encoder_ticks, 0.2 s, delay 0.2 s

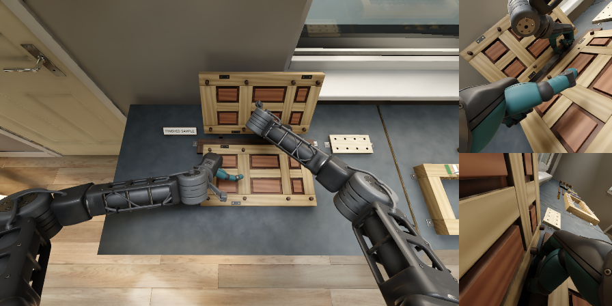R joints 48 17 -69 64 20 -100 140, 585 -206 31, 16 -1 -99, -4 -100 0, 19, tips 15 23 124, 15 71 126, 6 44 74, -10 40 66. L joints 48 40 -88 118 14 -69 72, 416 49 85, 0 0 -100, -96 29 0, 0, tips 109 -41 66, 20 -42 64, 5 -40 64, -10 -38 58. Torso joints 427. Base. Head 0 69. Camera 216 0 785, 36 0 -93, 0 -100 0
2590,2244,1262,2780,2277,908,3639,19,15,23,124,15,71,126,6,44,74,-10,40,66,2592,2500,1042,3395,2204,1262,2872,0,109,-41,66,20,-42,64,5,-40,64,-10,-38,58,427,0,0,2048,2047,2830

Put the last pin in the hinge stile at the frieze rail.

2588,2237,1263,2758,2278,917,3636,23,15,20,125,15,73,126,6,44,74,-10,40,66,2592,2500,1042,3395,2204,1262,2872,0,109,-41,66,20,-41,64,5,-40,64,-10,-38,58,427,0,0,2048,2048,2830
